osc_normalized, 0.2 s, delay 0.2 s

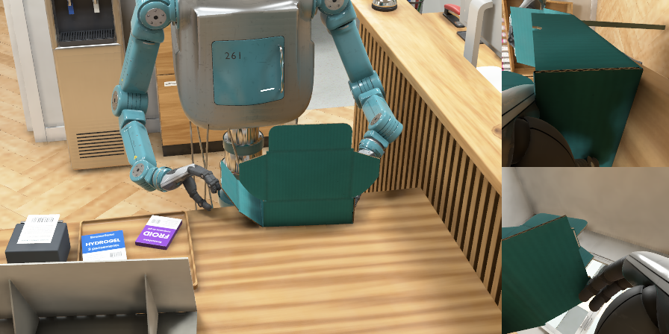R 446 -152 865, 70 59 -40, 30 27 92, 60, tips 15 10 124, 21 84 125, 4 84 125. L 491 197 829, 69 -8 -72, 7 100 -4, 3, tips 11 -41 122, 20 -59 124, 4 -60 124. Base. Camera 2027 -306 1913, -84 14 -52, 17 99 -1

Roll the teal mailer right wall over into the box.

[0.011, 0.075, 0.004, 0.000, 0.000, 0.000, -0.25, 0.000, 0.000, 0.000, 0.000, 0.000, 0.000, 0.000, 0.000, 0.000, 0.000, 0.000, 0.000, 0.000, 0.000, 0.000, 1.00, 0.000, 0.000, 0.000, 0.000, 0.000, 0.000, 0.000, 0.000, 0.000, 0.000, 0.000, 0.000]
